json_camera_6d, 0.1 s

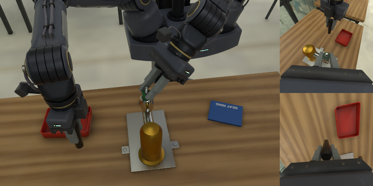R -161 99 659, 4 68 73, 8 -73 68, 30. L 19 -4 670, -59 75 31, -48 -63 61, 22. Camera 658, -4 -68 -73
{"right": {"position": [-0.161, 0.099, 0.659], "rotation": [-0.996, -0.031, 0.085, 0.081, -0.730, 0.679], "gripper": 0.030}, "left": {"position": [0.019, -0.004, 0.670], "rotation": [-0.653, -0.209, -0.728, -0.479, -0.631, 0.611], "gripper": 0.022}}

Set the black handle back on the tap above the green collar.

{"right": {"position": [-0.162, 0.097, 0.656], "rotation": [-0.996, -0.031, 0.085, 0.081, -0.730, 0.679], "gripper": 0.020}, "left": {"position": [0.020, -0.003, 0.670], "rotation": [-0.654, -0.208, -0.728, -0.479, -0.630, 0.611], "gripper": 0.039}}
